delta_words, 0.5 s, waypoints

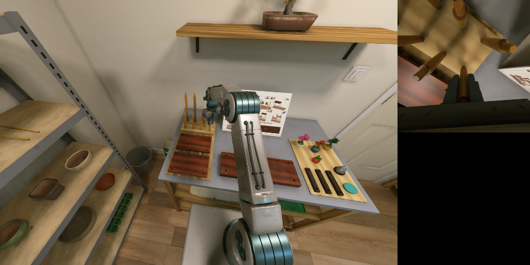R 80 614 672, -1 100 0, 85 1 52, 15. Base. Camera 721, 0 73 69, 100 0 0

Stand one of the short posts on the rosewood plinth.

R right 60 up 37 near 51 tipnear 2 cw 13 tipleft 1 close 15 B499500499
